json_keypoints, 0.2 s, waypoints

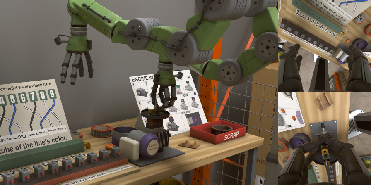R 428 -274 192, -1 0 -100, -89 45 1, 0, tips 18 -7 143, 18 5 142, -18 15 146, -18 -15 146. L 628 50 332, 0 0 -100, 14 -99 0, 126, tips 18 74 147, 18 -74 147, -18 -74 147, -18 74 147. Base. Camera -265 1408 635, 42 -88 -21, -90 -44 5
{"right": {"points": [429.2, -275.0, 312.0, 437.4, -279.0, 191.9, 419.5, -270.0, 192.1], "thumb": [18.4, -7.1, 142.8], "index": [18.4, 4.7, 141.8], "middle": [-18.4, 14.9, 145.8], "ring": [-18.4, -15.0, 145.8]}, "left": {"points": [628.0, 49.9, 452.1, 638.6, -22.0, 331.8, 617.9, 122.6, 332.3], "thumb": [18.4, 74.0, 146.6], "index": [18.4, -74.1, 146.5], "middle": [-18.4, -74.1, 146.5], "ring": [-18.4, 74.1, 146.5]}, "base": [0.0, 0.0, 0.000]}

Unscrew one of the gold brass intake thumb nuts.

{"right": {"points": [438.4, -276.1, 313.2, 448.1, -275.6, 193.1, 428.2, -277.3, 193.2], "thumb": [18.4, -8.1, 143.8], "index": [18.4, 5.7, 142.8], "middle": [-18.4, 5.9, 142.8], "ring": [-18.4, -6.0, 142.8]}, "left": {"points": [627.6, 50.2, 452.2, 638.3, -21.8, 332.0, 617.6, 122.9, 332.4]}, "base": [0.1, 0.0, 0.000]}
